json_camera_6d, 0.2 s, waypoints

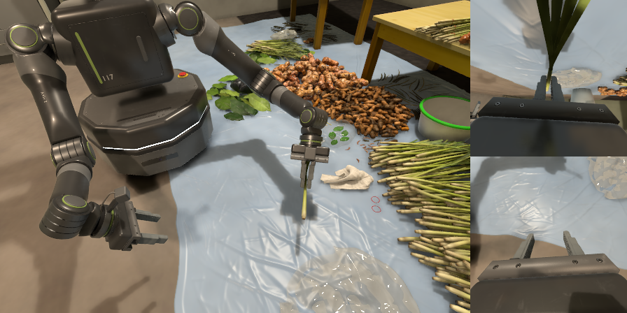R -197 184 606, 62 32 71, 47 57 -67, 60. L 222 87 743, -11 99 0, 96 11 -24, 9. Camera 708, -9 -72 -68
{"right": {"position": [-0.197, 0.184, 0.606], "rotation": [0.625, -0.754, -0.202, 0.473, 0.572, -0.671], "gripper": 0.060}, "left": {"position": [0.222, 0.087, 0.743], "rotation": [0.241, 0.024, 0.970, 0.964, 0.112, -0.242], "gripper": 0.009}}

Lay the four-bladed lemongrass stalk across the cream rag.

{"right": {"position": [-0.197, 0.184, 0.606], "rotation": [0.624, -0.755, -0.203, 0.473, 0.571, -0.671], "gripper": 0.060}, "left": {"position": [0.268, 0.077, 0.756], "rotation": [0.126, 0.022, 0.992, 0.992, -0.001, -0.126], "gripper": 0.007}}
